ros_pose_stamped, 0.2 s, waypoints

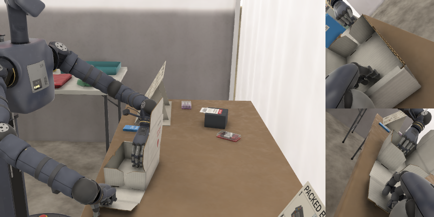R 542 -336 785, -1 24 -97, -7 97 24, 29, tips 15 17 107, 16 77 107, 6 44 74, -10 40 66, -21 39 60. L 548 37 799, 1 3 -100, -1 100 3, 96, tips 15 10 124, 21 -103 125, 4 -104 125, -12 -105 121, -27 -100 105. Base. Camera 1025 -1305 1516, -25 91 -33, 96 27 1
right_pose: {position: {x: 0.5423, y: -0.3363, z: 0.7849}, orientation: {x: 0.034, y: -0.992, z: -0.122, w: 0.003}}
right_gripper: {position: 0.0285}
right_thumb: {thumb_x: 0.0154, thumb_y: 0.0167, thumb_z: 0.1068}
right_index: {index_x: 0.0160, index_y: 0.0769, index_z: 0.1074}
right_middle: {middle_x: 0.0064, middle_y: 0.0436, middle_z: 0.0743}
right_ring: {ring_x: -0.0102, ring_y: 0.0399, ring_z: 0.0659}
right_little: {little_x: -0.0211, little_y: 0.0387, little_z: 0.0595}
left_pose: {position: {x: 0.5479, y: 0.0371, z: 0.7987}, orientation: {x: -0.005, y: 1.000, z: 0.013, w: 0.003}}
left_gripper: {position: 0.0960}
left_thumb: {thumb_x: 0.0153, thumb_y: 0.0097, thumb_z: 0.1238}
left_index: {index_x: 0.0211, index_y: -0.1034, index_z: 0.1247}
left_middle: {middle_x: 0.0044, middle_y: -0.1037, middle_z: 0.1253}
left_ring: {ring_x: -0.0125, ring_y: -0.1046, ring_z: 0.1212}
left_little: {little_x: -0.0274, little_y: -0.0995, little_z: 0.1048}
base: {forward: 0.0000, left: 0.0000, turn_left: 0.000}

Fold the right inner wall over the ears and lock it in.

right_pose: {position: {x: 0.5433, y: -0.3357, z: 0.7841}, orientation: {x: 0.035, y: -0.992, z: -0.121, w: 0.003}}
right_thumb: {thumb_x: 0.0155, thumb_y: 0.0166, thumb_z: 0.1069}
right_index: {index_x: 0.0159, index_y: 0.0769, index_z: 0.1073}
right_middle: {middle_x: 0.0061, middle_y: 0.0436, middle_z: 0.0741}
right_ring: {ring_x: -0.0103, ring_y: 0.0399, ring_z: 0.0664}
right_little: {little_x: -0.0207, little_y: 0.0387, little_z: 0.0595}
left_pose: {position: {x: 0.5470, y: 0.0377, z: 0.7921}, orientation: {x: -0.005, y: 1.000, z: 0.024, w: -0.001}}
left_thumb: {thumb_x: 0.0154, thumb_y: 0.0099, thumb_z: 0.1241}
left_index: {index_x: 0.0212, index_y: -0.1035, index_z: 0.1247}
left_middle: {middle_x: 0.0033, middle_y: -0.1077, middle_z: 0.1253}
left_ring: {ring_x: -0.0124, ring_y: -0.1048, ring_z: 0.1215}
left_little: {little_x: -0.0282, little_y: -0.1027, little_z: 0.1028}
